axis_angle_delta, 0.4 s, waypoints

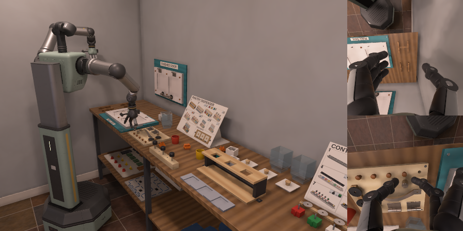R 172 -493 891, 1 1 -100, 52 85 1, 26, tips 0 -23 145, 23 103 129, 0 21 147, -23 101 131. L 578 190 1278, -1 0 -100, 63 77 -1, 76, tips 0 48 145, 23 -46 147, 0 -46 146, -23 -46 147. Base. Camera -1395 -1560 1619, 86 40 -32, 42 -91 0

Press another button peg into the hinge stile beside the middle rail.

right position: 0.2 -0.1 -1.1; rotation: -0.84 -0.48 -0.26 0.1; gripper: 2.7; thumb: 0.0 0.0 0.0; index: 0.0 0.0 0.0; middle: 0.0 0.0 0.0; ring: 0.0 0.2 -0.2
left position: -0.1 0.1 0.1; rotation: -0.61 -0.78 0.14 0.1; gripper: 7.6; thumb: 0.0 0.0 0.0; index: 0.0 0.0 0.0; middle: 0.0 0.0 0.0; ring: 0.0 0.0 0.0
base: 0.0 0.0 0.0
